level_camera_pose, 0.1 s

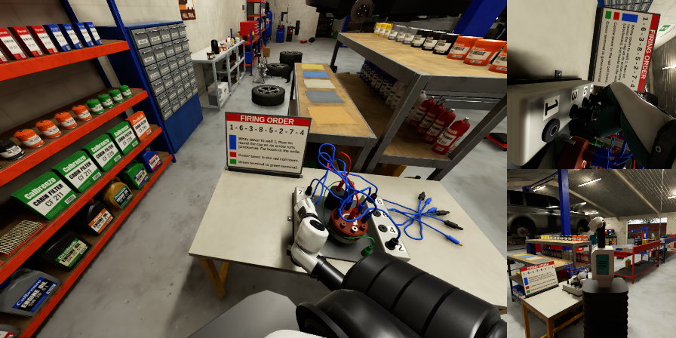R 234 608 403, 67 64 38, -49 0 87, 7, tips 16 31 124, 21 62 125, 6 44 72, -10 41 64, -22 40 58. Base. Head -30 42. Camera 725, 0 67 74, 100 0 0
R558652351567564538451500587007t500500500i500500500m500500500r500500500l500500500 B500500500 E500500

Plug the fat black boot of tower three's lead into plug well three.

R558652350567564538450500587000t504540478i503460475m500500497r500500497l501500498
